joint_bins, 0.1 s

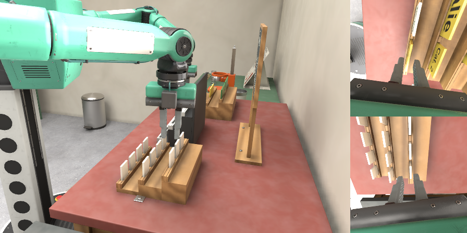R joints 118 80 -122 114 -87 84 -47, 475 -465 955, -1 0 -100, 98 -20 -1, 20. L joints 98 35 -110 102 -87 73 -43, 573 144 893, 0 0 -100, 94 -33 0, 20. Torso joints 613. Base. Camera 436 -1063 1223, 8 93 -35, 100 -8 2

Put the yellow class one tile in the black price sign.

126 127 127 128 126 127 135 47 128 128 128 128 128 128 128 46 128 128 128 128
